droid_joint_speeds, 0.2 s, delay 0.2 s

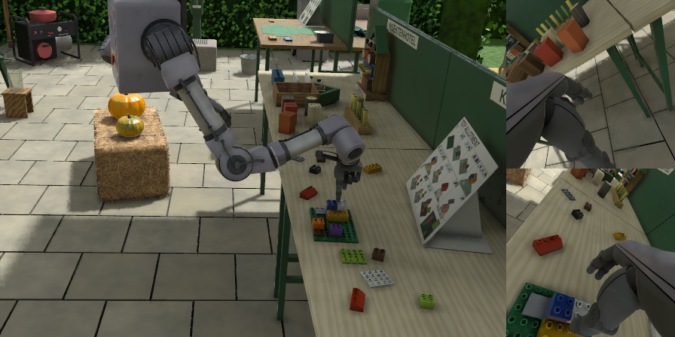R joints 22 17 88 48 -90 -52, 546 -288 77, -1 1 -100, 54 84 0, 70, tips 14 4 124, 24 89 125, 5 89 125, -11 40 66, -27 38 59. L joints -39 59 111 24 -30 37, 344 484 25, 0 0 -100, -100 0 0, 96, tips 15 12 123, 26 -105 124, 5 -106 125, -16 -106 122, -40 -102 103. Torso joints 490. Base. Camera -201 -1657 819, 29 87 -40, 95 -30 4

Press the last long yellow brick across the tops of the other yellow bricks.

[0.06, -0.21, -0.09, -0.50, 0.27, 0.56, 0.27, 0.000, 0.000, 0.000, 0.000, 0.000, 0.000, 0.000, 0.000, 0.000, 0.000, 0.000, 0.000, 0.000, 0.000, 0.000, 0.01, -0.01, 0.00, 0.00, -0.01, -0.01, 0.00, 0.000, 0.000, 0.000, 0.000, 0.000, 0.000, 0.000, 0.000, 0.000, 0.000, 0.000, 0.000, 0.000, 0.000, 0.000, 0.000, 0.000, 0.000, 0.00]
